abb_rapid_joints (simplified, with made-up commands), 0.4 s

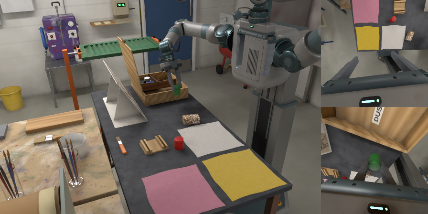R joints 58 88 -70 136 -79 67 -53, 352 -333 122, -4 42 -91, -100 -10 0, 43. L joints 170 46 -139 126 -41 82 -127, 370 273 441, 0 0 -100, 0 -100 0, 128. Torso joints 751. Base. Camera 1091 976 791, -38 -80 -47, -89 45 -4
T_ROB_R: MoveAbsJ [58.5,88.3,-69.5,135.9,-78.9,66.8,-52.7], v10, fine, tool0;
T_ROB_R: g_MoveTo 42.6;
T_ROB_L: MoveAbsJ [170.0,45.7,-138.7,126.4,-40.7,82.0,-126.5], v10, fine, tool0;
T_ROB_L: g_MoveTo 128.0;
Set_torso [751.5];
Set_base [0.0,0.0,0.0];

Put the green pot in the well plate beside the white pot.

T_ROB_R: MoveAbsJ [59.1,92.3,-68.1,134.5,-78.1,64.3,-46.0], v80, fine, tool0;
T_ROB_R: g_MoveTo 32.7;
Set_base [0.0,0.1,0.0];
